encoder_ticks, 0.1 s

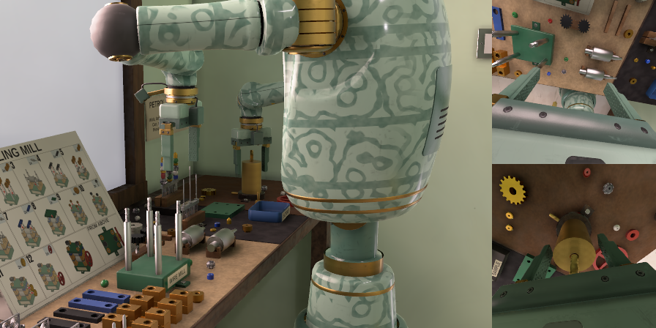R joints 33 62 -42 82 95 -93 -101, 420 -479 88, -1 0 -100, -64 -77 1, 78. L joints 91 35 -102 124 109 -96 120, 346 118 220, 1 1 -100, 2 -100 -1, 110. Torso joints 412. Base. Camera -320 1424 491, 36 -91 -19, -93 -37 1
2422,2752,1568,2983,3126,985,902,78,3088,2450,884,3462,3290,953,3416,110,412,0,0,2048

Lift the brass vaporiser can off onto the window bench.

2423,2751,1568,2981,3128,983,902,50,3088,2450,884,3462,3290,953,3416,110,412,0,0,2048
